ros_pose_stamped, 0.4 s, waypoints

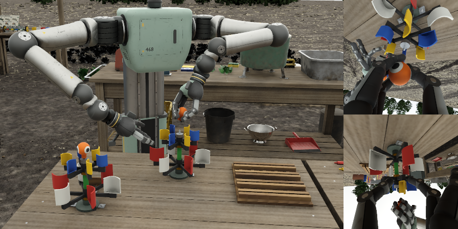R 386 -154 1002, 4 81 -59, -100 5 0, 32, tips 0 -26 145, 23 103 129, 0 24 147, -23 102 129. L 411 -32 1089, 21 -55 -81, 86 50 -12, 13, tips 0 17 144, 23 1 146, 0 -14 146, -23 2 144. Base. Camera 1661 -599 1550, -87 37 -31, 39 92 1
right_pose: {position: {x: 0.3858, y: -0.1535, z: 1.0021}, orientation: {x: -0.613, y: 0.648, z: 0.312, w: 0.328}}
right_gripper: {position: 0.0315}
right_thumb: {thumb_x: 0.0000, thumb_y: -0.0255, thumb_z: 0.1447}
right_index: {index_x: 0.0230, index_y: 0.1026, index_z: 0.1291}
right_middle: {middle_x: 0.0000, middle_y: 0.0237, middle_z: 0.1467}
right_ring: {ring_x: -0.0230, ring_y: 0.1021, ring_z: 0.1290}
left_pose: {position: {x: 0.4106, y: -0.0318, z: 1.0888}, orientation: {x: 0.457, y: 0.835, z: -0.201, w: 0.233}}
left_gripper: {position: 0.0131}
left_thumb: {thumb_x: 0.0000, thumb_y: 0.0167, thumb_z: 0.1436}
left_index: {index_x: 0.0230, index_y: 0.0013, index_z: 0.1456}
left_middle: {middle_x: 0.0000, middle_y: -0.0141, middle_z: 0.1462}
left_ring: {ring_x: -0.0230, ring_y: 0.0024, ring_z: 0.1441}
base: {forward: 0.0000, left: 0.0000, turn_left: 0.000}

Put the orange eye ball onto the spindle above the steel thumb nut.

right_pose: {position: {x: 0.3861, y: -0.1537, z: 1.0023}, orientation: {x: -0.613, y: 0.648, z: 0.312, w: 0.328}}
right_gripper: {position: 0.0319}
right_thumb: {thumb_x: 0.0000, thumb_y: -0.0252, thumb_z: 0.1447}
right_index: {index_x: 0.0230, index_y: 0.1025, index_z: 0.1291}
right_ring: {ring_x: -0.0230, ring_y: 0.1022, ring_z: 0.1289}
left_pose: {position: {x: 0.4109, y: -0.0323, z: 1.0859}, orientation: {x: 0.453, y: 0.842, z: -0.191, w: 0.221}}
left_gripper: {position: 0.0002}
left_thumb: {thumb_x: 0.0000, thumb_y: 0.0103, thumb_z: 0.1415}
left_index: {index_x: 0.0230, index_y: 0.0050, index_z: 0.1440}
left_middle: {middle_x: 0.0000, middle_y: -0.0086, middle_z: 0.1444}
left_ring: {ring_x: -0.0230, ring_y: 0.0023, ring_z: 0.1441}
base: {forward: 0.0000, left: 0.0001, turn_left: 0.000}
